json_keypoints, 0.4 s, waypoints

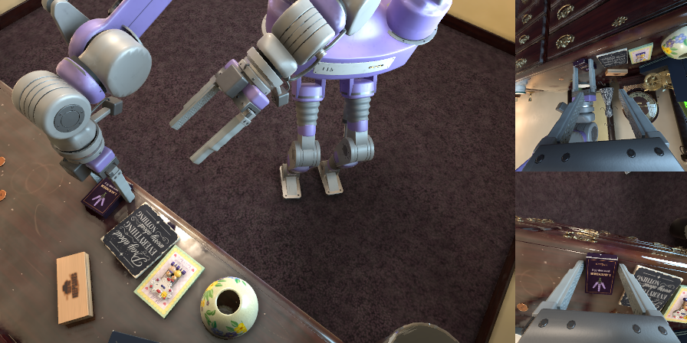R 403 -618 14, 0 0 -100, 62 79 0, 66. L 404 -457 152, 35 -78 -53, 91 41 0, 66. Camera 730 -405 616, -48 10 -87, 13 99 4
{"right": {"points": [402.4, -618.6, 133.8, 376.0, -652.2, 13.7, 429.4, -584.3, 14.0]}, "left": {"points": [362.7, -363.4, 215.2, 443.4, -439.2, 152.1, 364.9, -474.2, 152.2]}}

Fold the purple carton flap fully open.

{"right": {"points": [402.4, -618.6, 133.9, 378.4, -649.1, 13.8, 426.9, -587.4, 14.1]}, "left": {"points": [362.6, -363.5, 215.2, 443.4, -439.3, 152.1, 364.8, -474.3, 152.2]}}
